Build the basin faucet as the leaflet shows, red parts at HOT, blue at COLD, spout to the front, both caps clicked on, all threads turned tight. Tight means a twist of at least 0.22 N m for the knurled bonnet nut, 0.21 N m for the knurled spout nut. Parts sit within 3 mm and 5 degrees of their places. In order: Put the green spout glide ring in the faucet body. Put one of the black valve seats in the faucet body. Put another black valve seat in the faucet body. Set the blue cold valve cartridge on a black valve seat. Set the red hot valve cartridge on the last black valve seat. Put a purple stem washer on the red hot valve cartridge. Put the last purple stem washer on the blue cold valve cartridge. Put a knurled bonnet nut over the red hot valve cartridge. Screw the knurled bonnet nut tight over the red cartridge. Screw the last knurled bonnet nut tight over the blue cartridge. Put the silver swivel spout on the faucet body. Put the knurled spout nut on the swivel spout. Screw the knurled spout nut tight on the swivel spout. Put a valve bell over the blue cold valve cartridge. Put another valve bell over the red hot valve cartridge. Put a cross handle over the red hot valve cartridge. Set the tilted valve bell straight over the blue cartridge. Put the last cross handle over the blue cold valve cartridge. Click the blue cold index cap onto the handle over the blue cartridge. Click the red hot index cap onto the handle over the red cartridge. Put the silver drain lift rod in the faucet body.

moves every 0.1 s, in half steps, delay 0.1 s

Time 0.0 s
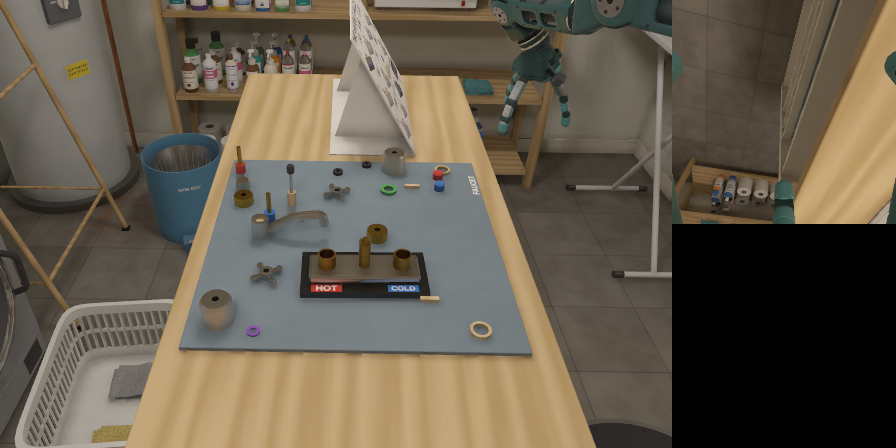C537 R605653550500600500404500529148t500416653i573542653m427542653e620575500

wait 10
Rt500506500i495497500m505497500
Rt500512500i490494500m510494500
Rt500511500i490494500m510494500
Rt500509500i491495500m509495500
Rt500506500i491495500m509495500
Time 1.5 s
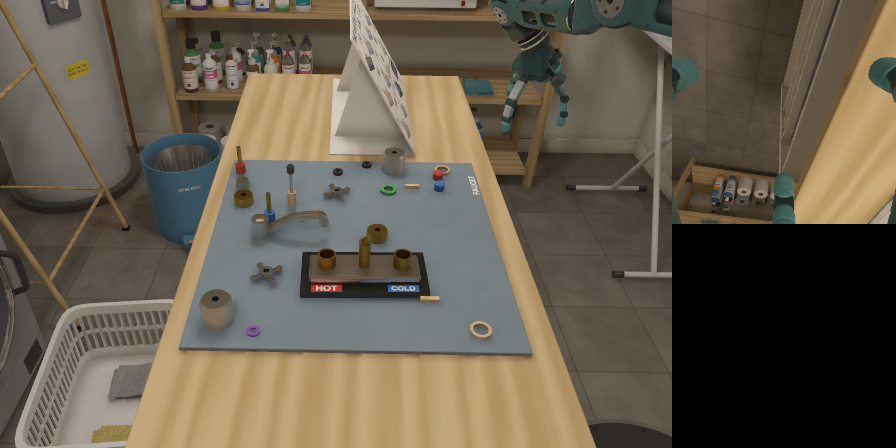C537 R605653550500600500404500529128t500427653i563536653m437536653e620575500

Rt500505500i491495500m509495500
Rt500505500i491495500m509495500
Rt500507500i491495500m509495500
Rt500508500i491495500m509495500
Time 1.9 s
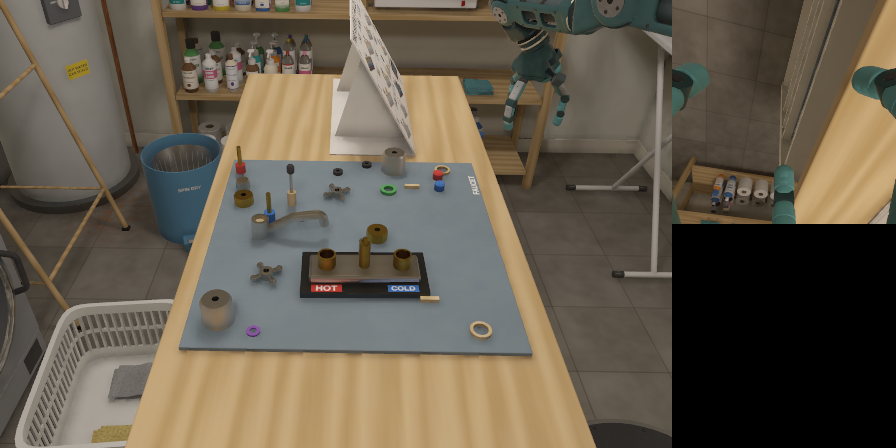C537 R605653550500600500404500529108t500434653i552530653m448530653e620575500

Rt500508500i490494500m510494500
Rt500508500i490494500m510494500
Rt500508499i490494495m510494495
Rt500508500i490494490m510494490
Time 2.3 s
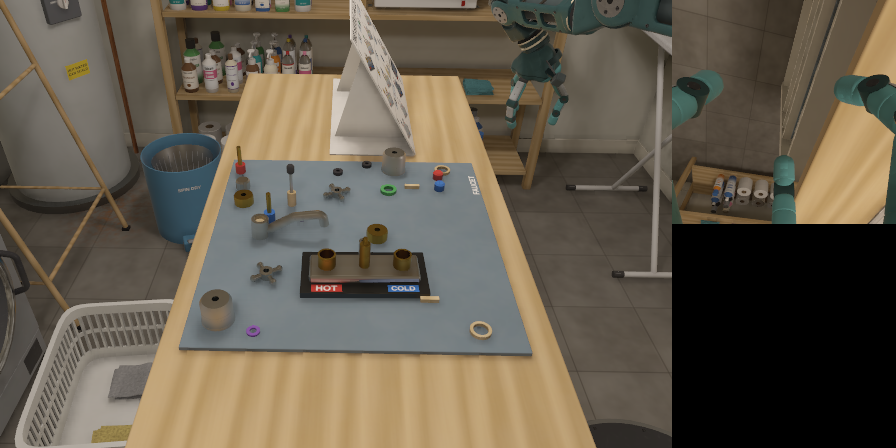C537 R605653550500600500404500529083t500444653i541524653m459524653e620575500

Rt500508500i490494486m510494486
Rt500512495i491495488m509495488
R497500500t500512490i496498493m504498493
R486498499501496502500t500511487i497498497m503498497
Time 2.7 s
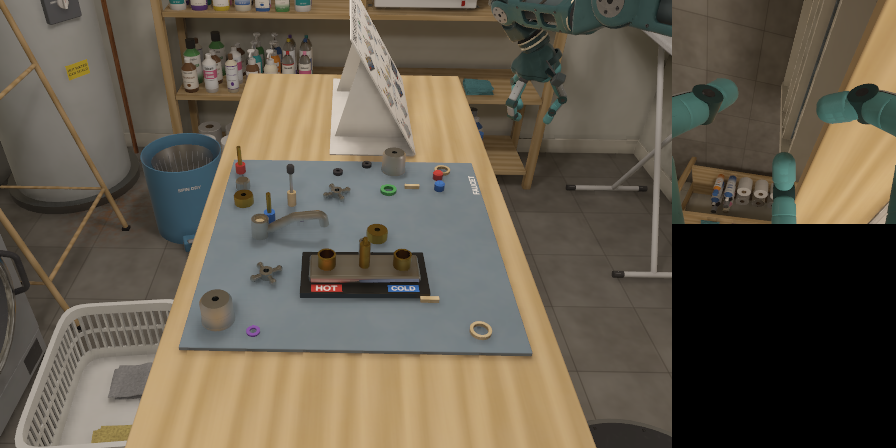C537 R605653550500600500404500529055t500457650i528516638m472516638e620575500

R463496497503488503500t500511489i500500499m500500499
R437492493505478506500t500511497i492495496m508495496
R413492483506468508500t500497504i499499500m501499500e461522472
R394484476509462508500t500497500e452536462
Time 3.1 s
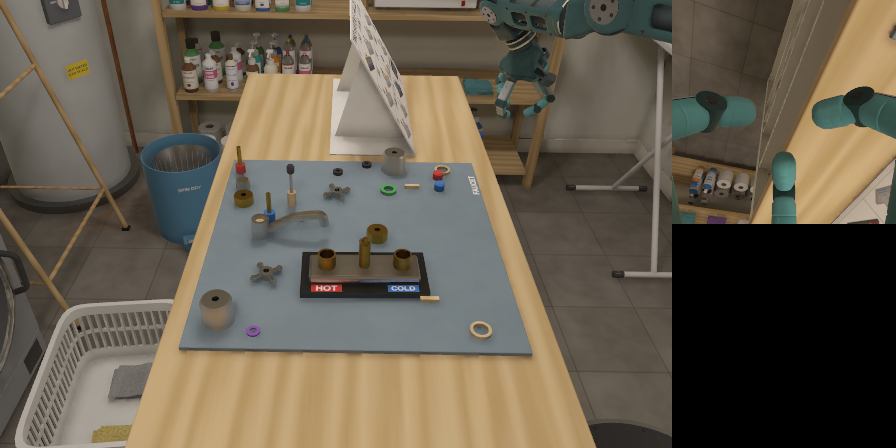C537 R595651549496600502402496517040t500471639i524514635m476514635e616577498

R381482463509458508500t500499496e451538450
R373478450510452509500t500506495i494497497m506497497
R374474439509450511500t500514493i484490489m516490489
R382472427509452511500t500500499i500500499m500500499
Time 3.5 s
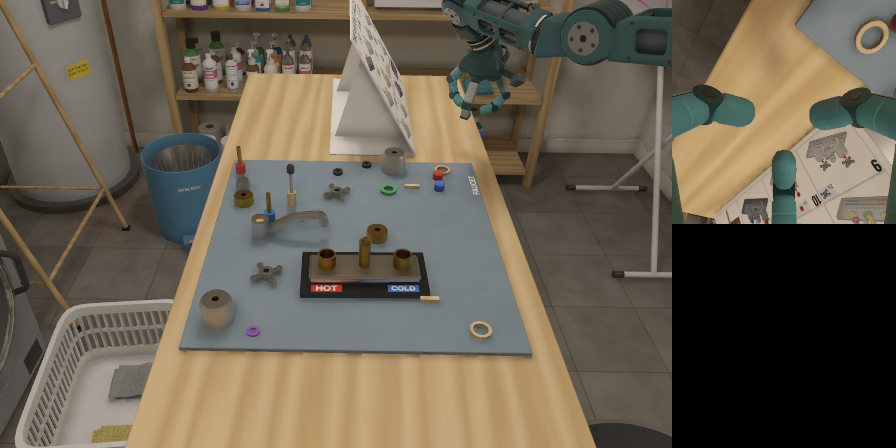C537 R568647540488599507402490483038t500470637i522513635m478513635e606585487

R394472422510454509500t500497500i507504503m493504503
R411474421510458509500m489506506
R429478427508464506500
R447482440507472505500i502501501
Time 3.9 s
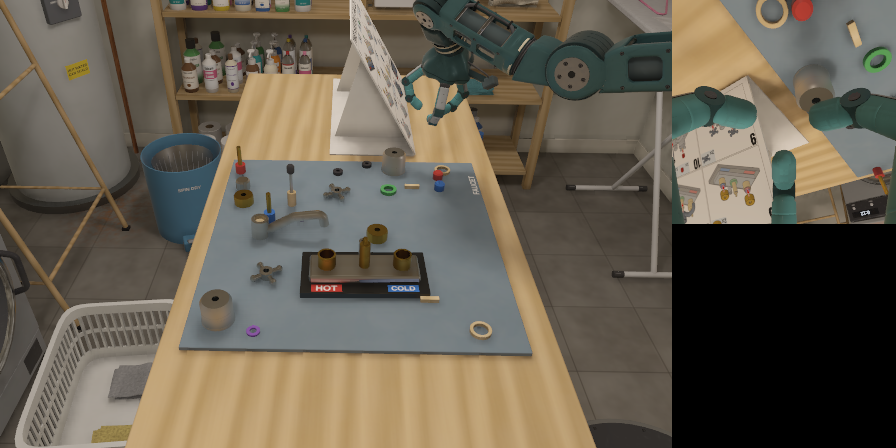C537 R546641523479597509414486450041t500470636i525514636m475514636e597594474

R464486457504480505500
R481494477503490503500
hold
R500500500
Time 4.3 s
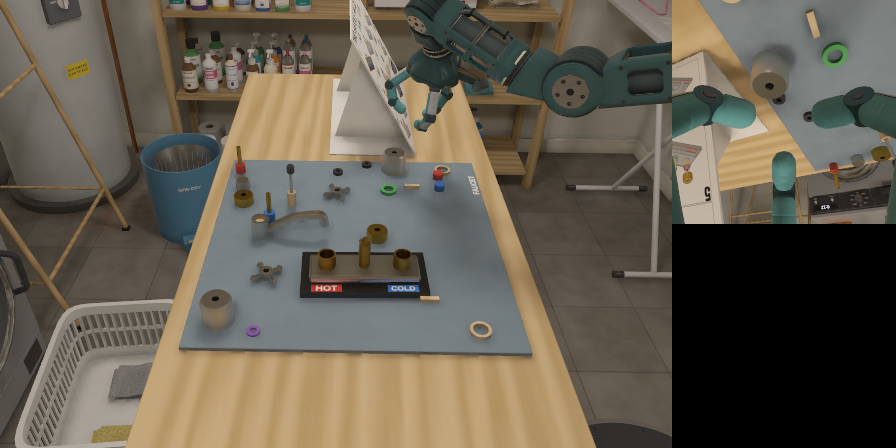C537 R539639515476597509421486440043t500470636i526515636m474515636e594598467

hold
hold
R485494479500490503500
R469488456501482504500
R457484432502474506500
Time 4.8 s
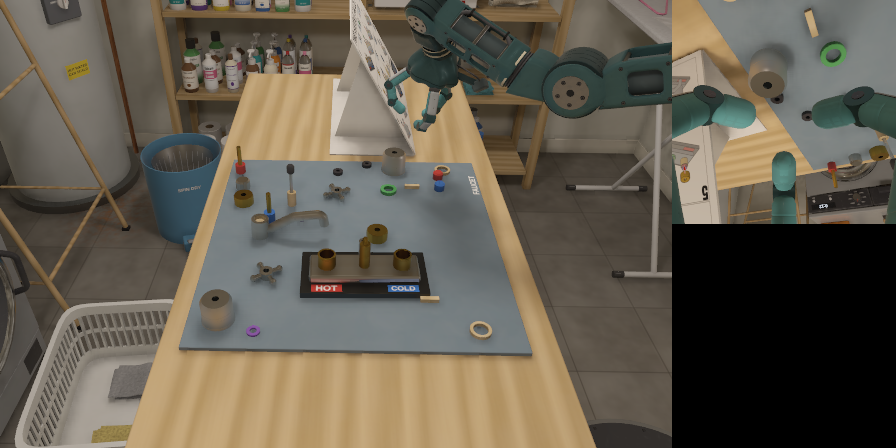C537 R538638513475596508423485438043t500470636i526515636m474515636e594598466

R451480419504470507500
R453480412505468509500
R457478408505466509500
R463478406505466509500
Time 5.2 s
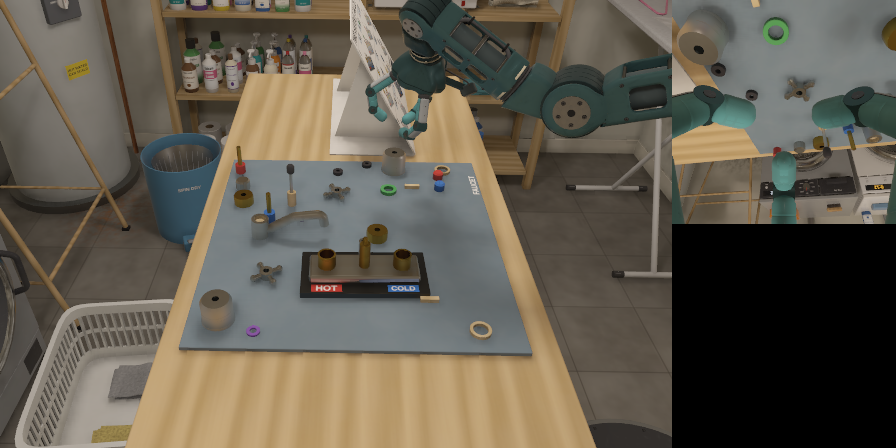C537 R528634496468595505439484422043t500470636i526515636m474515636e591602456

R468476405505466509500
R475478401505466509500
R479478400505466509500
R485478401505466509500
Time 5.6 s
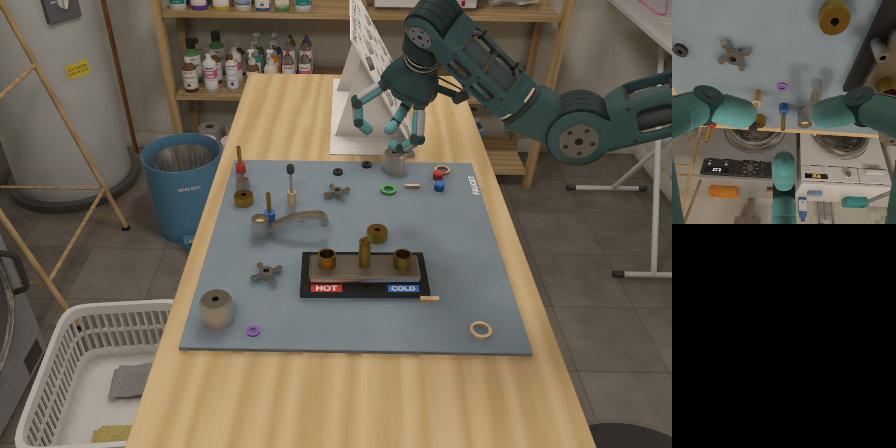C537 R520629475461592500463484409043t500470636i526515636m474515636e590608445

R491476401505464509500
R497478399508464509500
R502478399508466509500
R509476401506466511500
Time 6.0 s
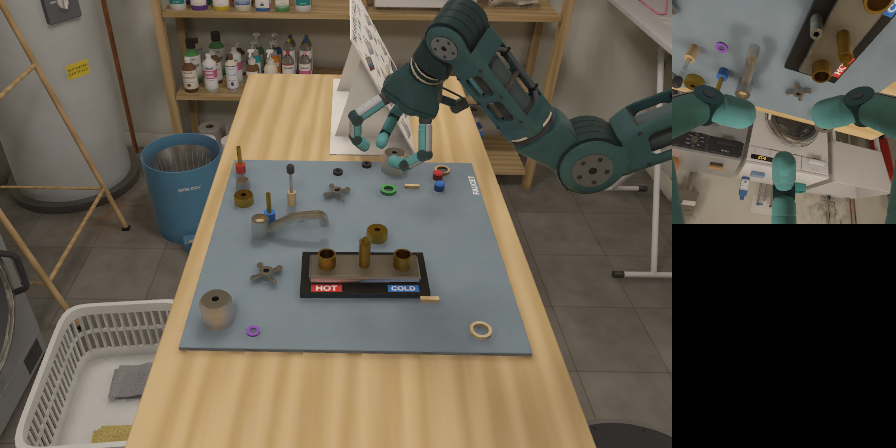C537 R518623449456589493493488401043t500470636i526515636m474515636e592614431

R513476403506466511500
R519478404506466511500
R526478406506466511500
R531478409506468511500
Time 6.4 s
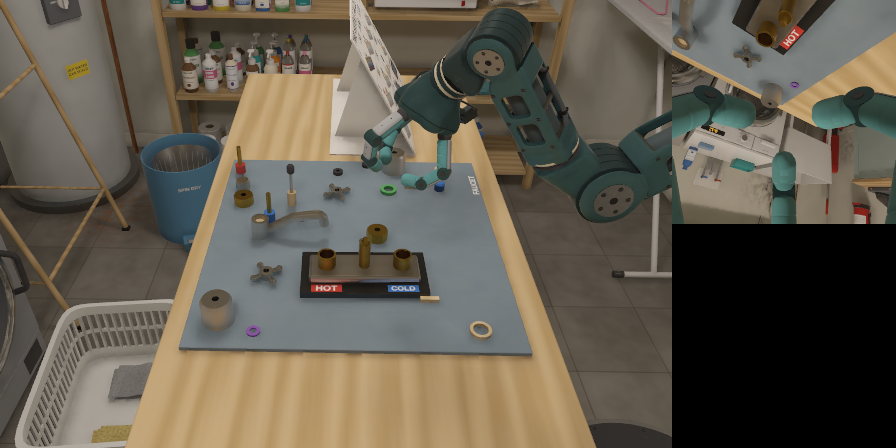C537 R520619430452586486516493402043t500470636i526515636m474515636e594617423

R535478411508468509500
R539478413507466512500
R545480416507466512500
R551480421507468512500
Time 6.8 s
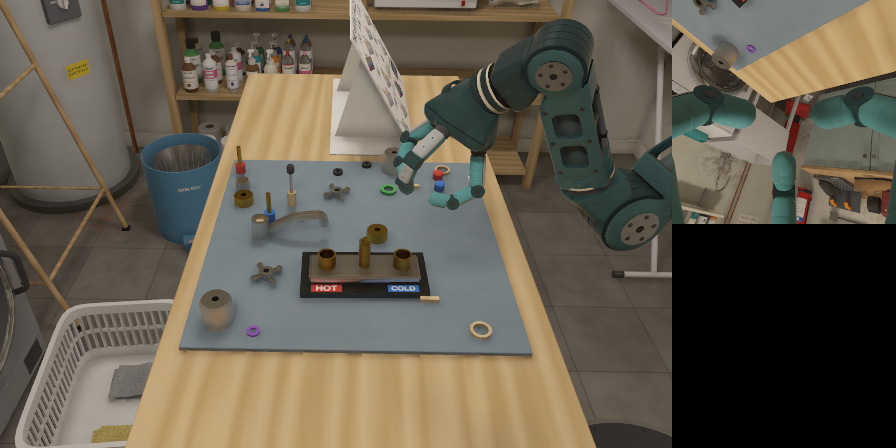C537 R528613410449583479540502409043t500470636i526515636m474515636e599622413

R555480426509468514500
R556480430507468515500
R557482437506470513500
R548486452506476511500
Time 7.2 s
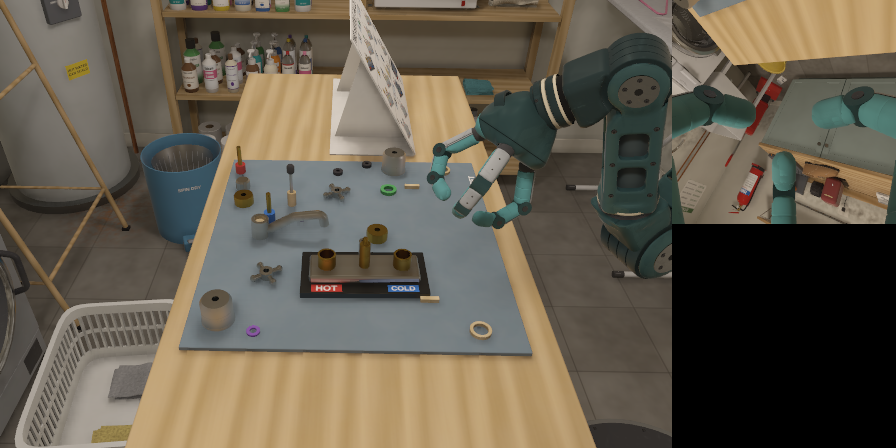C537 R540609393446579471561513422043t500470636i526515636m474515636e606626405

R537490467504482507500
R520494483501490504500
hold
hold
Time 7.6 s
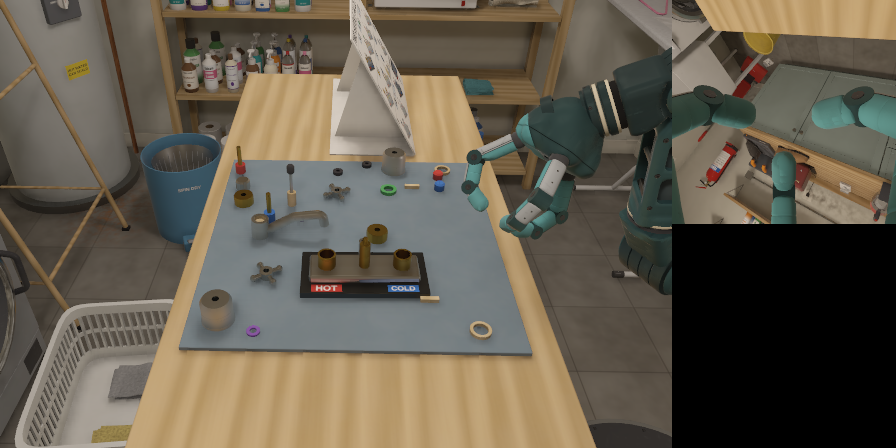C537 R548606385445577466570520431043t500470636i526515636m474515636e610628401

hold
hold
hold
B500500494
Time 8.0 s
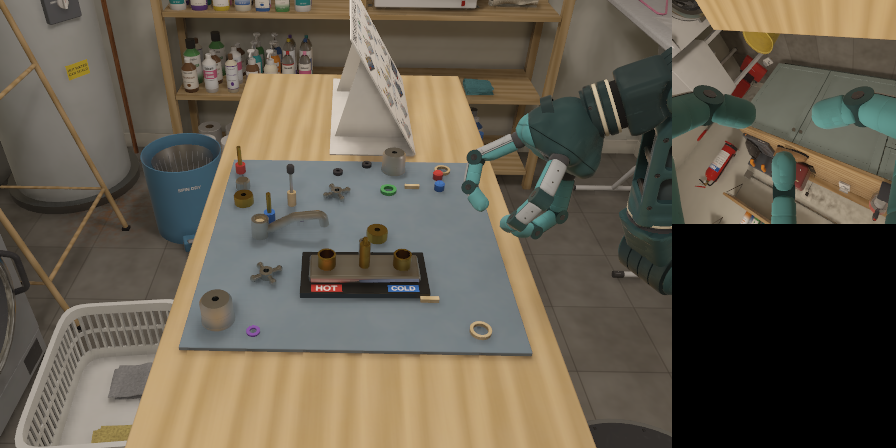C537 R548606385445577466570519431043t500470636i526515636m474515636e610628401

R500500500 B500500484
B500500471
R500500503 B500500460
B500500451
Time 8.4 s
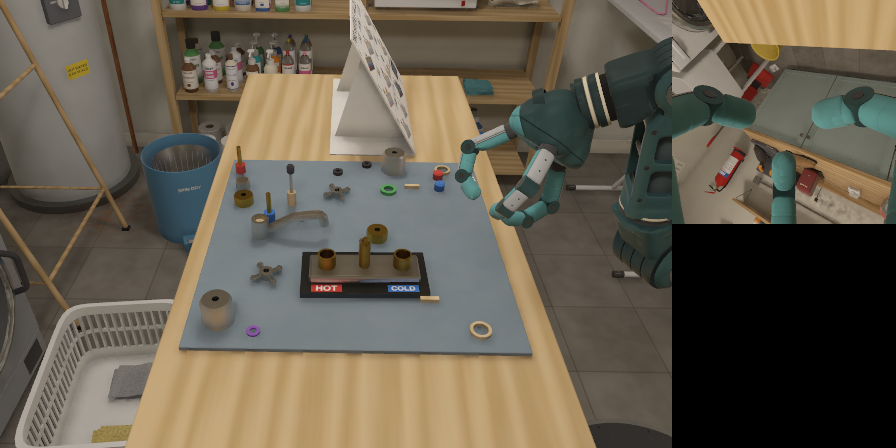C537 R546606393443577470566519427043t500470636i526515636m474515636e609628404

R500500503 B500500443
B500500435
B500500430
B500500426
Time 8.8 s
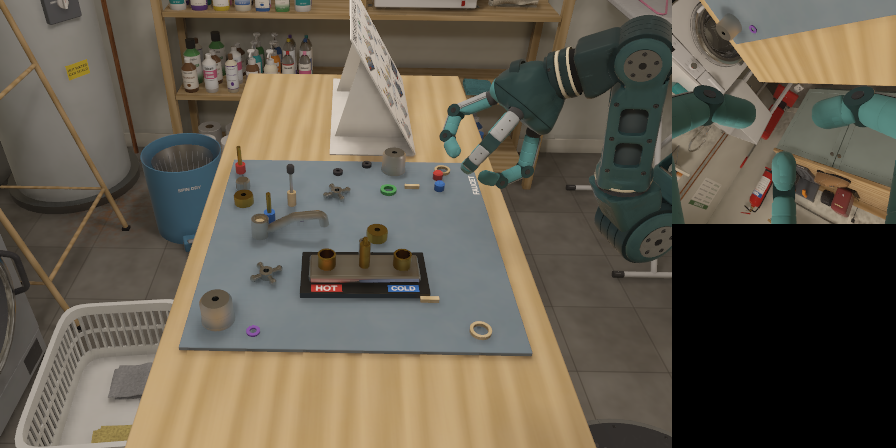C537 R543606419439577480551519416043t500470636i526515636m474515636e608628417

R500500503 B500500423
B500500422
B500500424
B500500428
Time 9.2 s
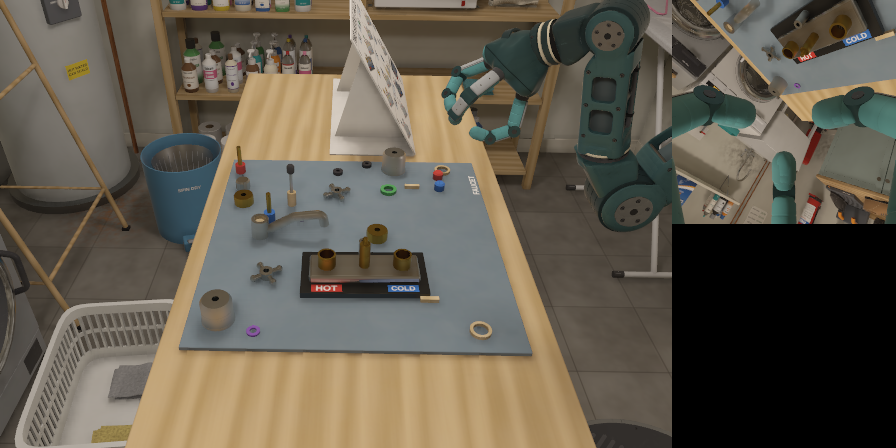C537 R546606452436577495530519407043t500470636i526515636m474515636e609628435

B500500432
B500500439
R500500497 B500500447
B500500456
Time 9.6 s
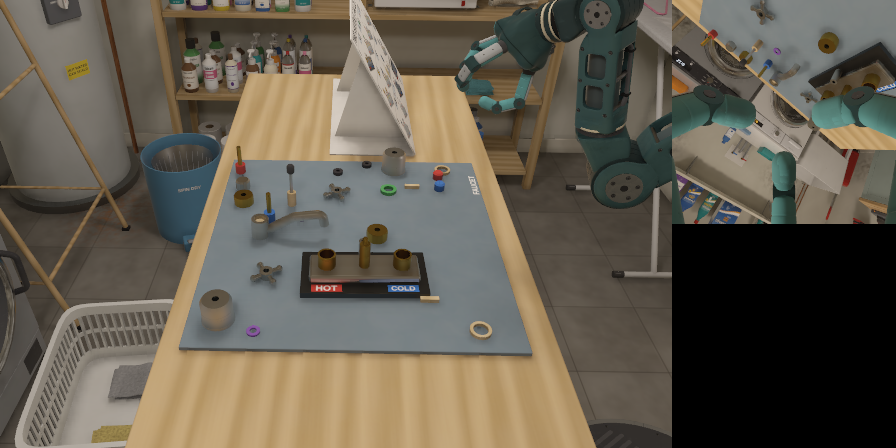C537 R555606478436577508511519402043t500470636i526515636m474515636e613628450

B500500466
B500500477
R499500498 B500500488
R497500497 B505500497
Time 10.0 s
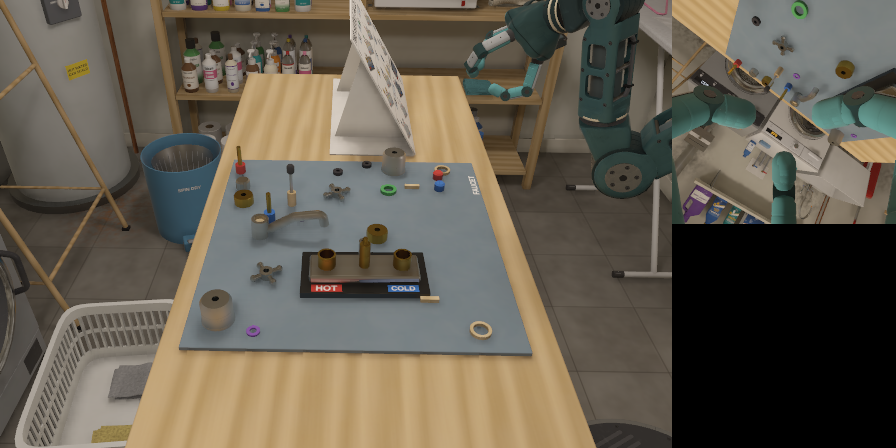C537 R561606489437577514502519402043t500470636i526515636m474515636e617628457

B518500501
B533500501
R495504512499500498500 B540500500
B537500500
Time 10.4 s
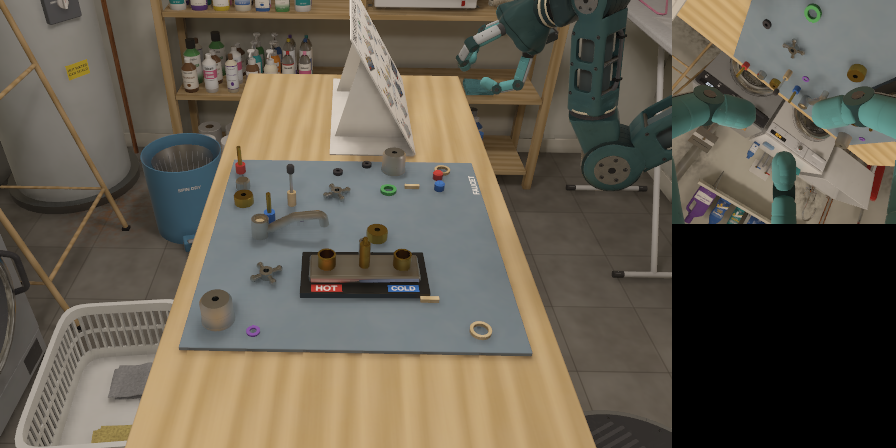C537 R557606496437576515502520402043t500470636i526515636m474515636e613628464

B525500500
hold
hold
B499500500
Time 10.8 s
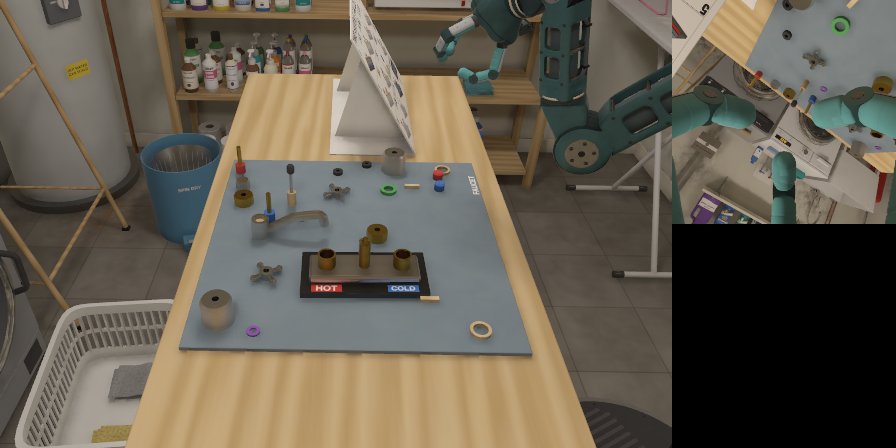C537 R551607507438577513502519402043t500470636i526515636m474515636e608628474

B502500500
B504500500
B506500500
B506500500
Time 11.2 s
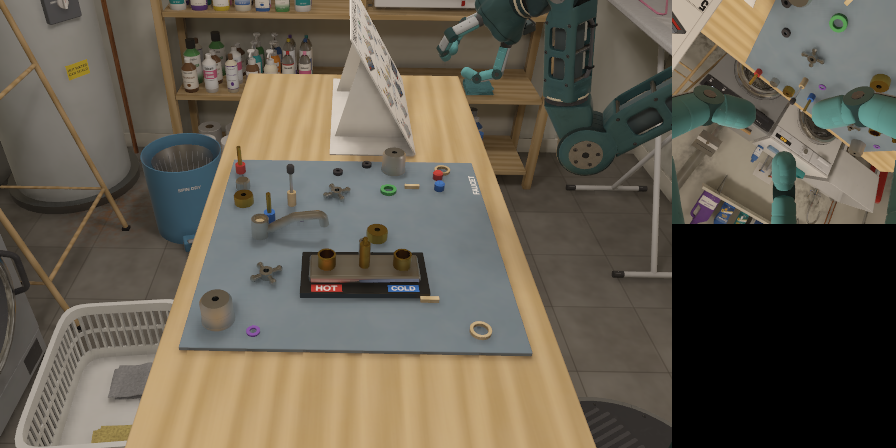C537 R552607507438577514502519402043t500470636i526515636m474515636e608628474

B507500500
B507500500
B508500500
B509500500
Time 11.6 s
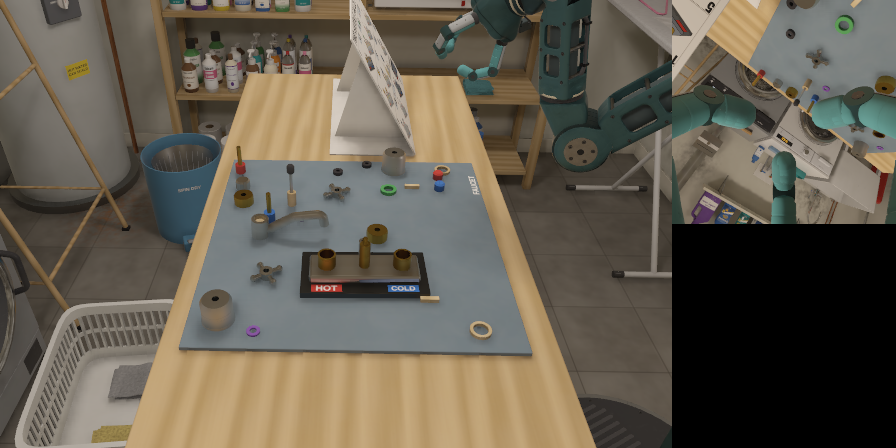C537 R551606509437577514502519402043t500470636i526515636m474515636e606628477

B509500500
R500500500 B510500500
B510500500
B510500500
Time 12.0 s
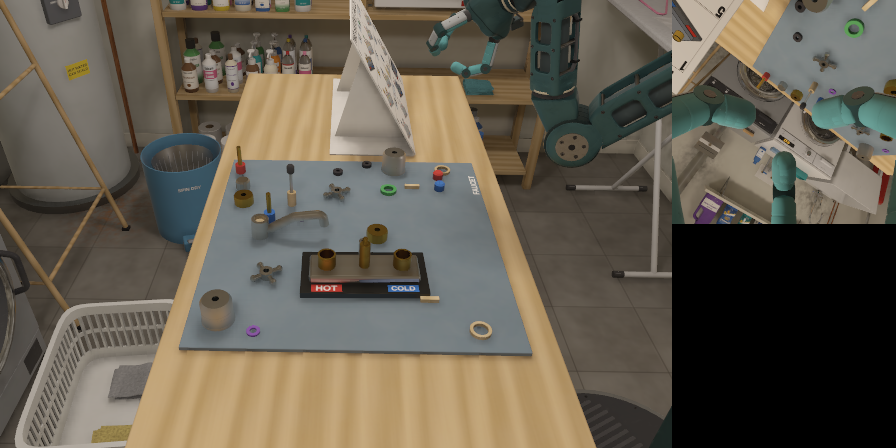C537 R548606513438577514502519402043t500470636i526515636m474515636e604628480

B510500500
B511500499
B511500499
B510500500
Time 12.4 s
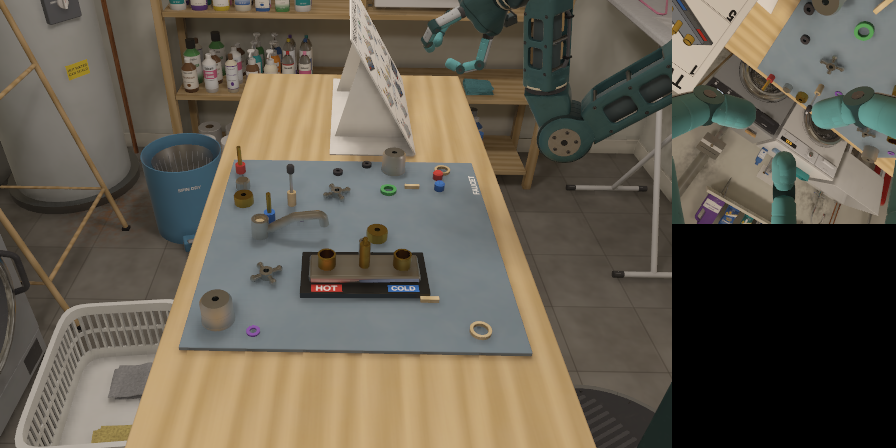C537 R546606517438577514502519402043t500470636i526515636m474515636e602628484

B510500500
B510500500
B510500500
B509500500
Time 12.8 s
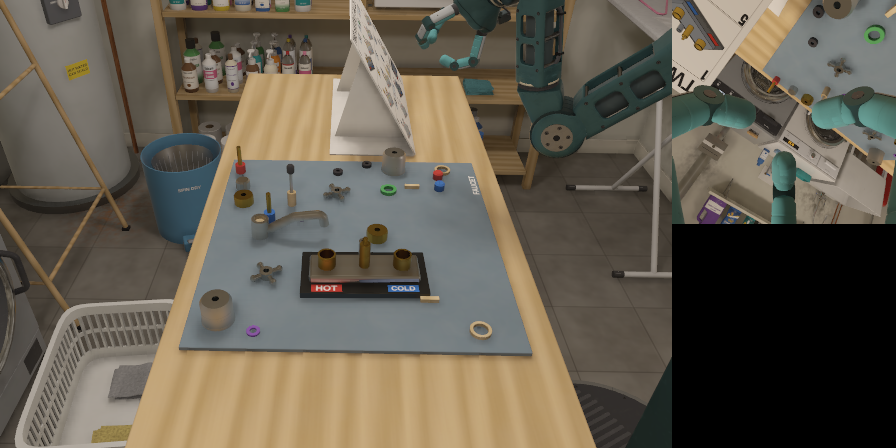C537 R544606521438577514502519402043t500470636i526515636m474515636e599628489

B508500500
B507500500
B507500500
B506500500
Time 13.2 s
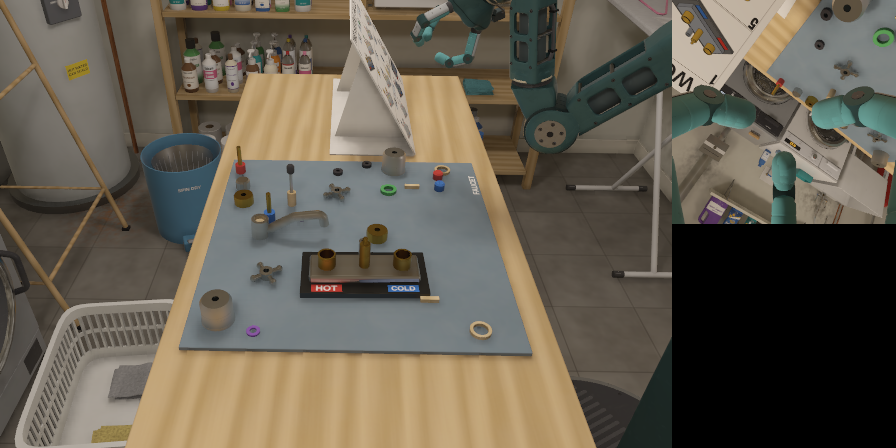C537 R542606524438577514502519402043t500470636i526515636m474515636e598628492

B505500500
B504500500
B503500500
B502500500
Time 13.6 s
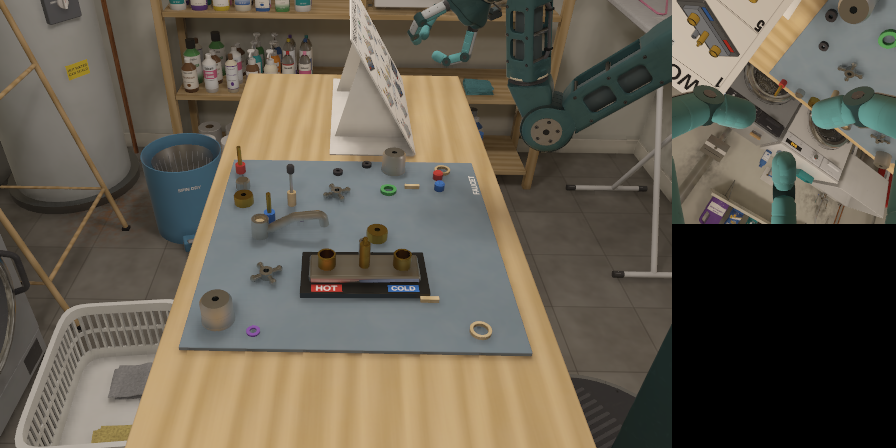C537 R541606526438577514502519402043t500470636i526515636m474515636e597628494

hold
hold
hold
B501500500
B502500500
